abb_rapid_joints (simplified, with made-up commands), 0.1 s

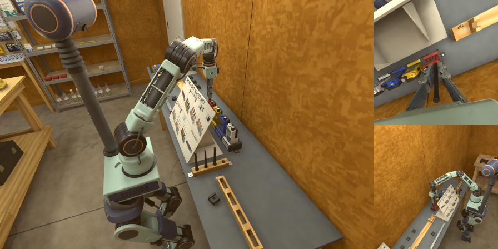R joints -9 42 44 74 -29 75 -116, 502 332 1016, 0 1 -100, 19 98 1, 13. Torso joints 330. Base. Camera 113 -617 1590, 19 77 -61, 95 -30 -9
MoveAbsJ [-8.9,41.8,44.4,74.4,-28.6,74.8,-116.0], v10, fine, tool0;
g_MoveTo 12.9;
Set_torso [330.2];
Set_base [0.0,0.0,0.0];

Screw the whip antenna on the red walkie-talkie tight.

MoveAbsJ [-12.5,40.1,37.9,74.0,-24.3,74.0,-90.1], v300, fine, tool0;
g_MoveTo 0.3;
